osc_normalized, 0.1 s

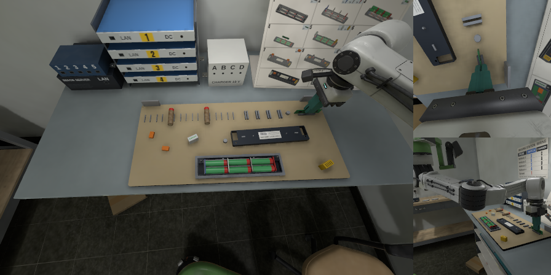R 906 -27 41, 0 0 -100, 94 35 0, 2. Base. Head 18 65. Camera 500 214 473, 40 13 -91, 31 -95 0

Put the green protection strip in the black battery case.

[-0.042, 0.033, 0.064, 0.000, 0.000, 0.000, 1.00, 0.000, 0.000, 0.000, 0.000, 0.000]
